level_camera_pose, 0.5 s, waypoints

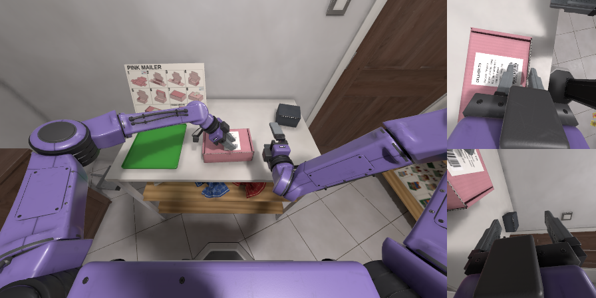R 180 419 384, 0 14 99, 0 -99 14, 94. L 36 498 417, 61 79 0, 1 0 -100, 34. Base. Head 0 52. Camera 611, 0 79 61, 100 0 0
R545605346500514599500401514094 L509624354561579500501500400034 B500500500 E500500

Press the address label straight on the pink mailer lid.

R545605346499514599500401514094 L479607349562579500501500400094 E500499
